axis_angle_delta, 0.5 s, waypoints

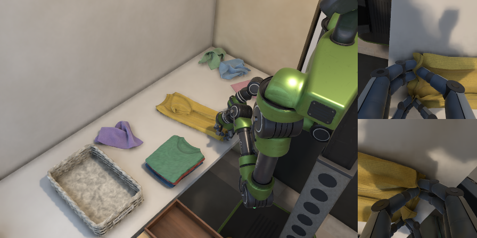R 376 -132 838, -6 11 -99, -88 -47 0, 0, tips 0 -5 141, 12 9 144, -12 7 144. L 367 -29 838, 2 -16 -99, 100 9 1, 0, tips 0 7 141, 12 -9 144, -12 -8 144. Base. Camera -124 953 2050, 43 -55 -72, -78 -62 1

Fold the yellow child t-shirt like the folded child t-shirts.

right position: 0.3 0.1 -0.2; rotation: 0.77 0.50 0.40 0.1; thumb: 0.0 1.9 -1.2; index: 0.0 -1.8 -0.8; middle: 0.0 -1.7 -0.8
left position: 0.3 0.0 -0.1; rotation: 0.97 -0.16 -0.15 0.1; thumb: 0.0 -2.1 -1.2; index: 0.0 2.0 -1.0; middle: 0.0 1.8 -0.9
base: 0.0 0.0 0.0
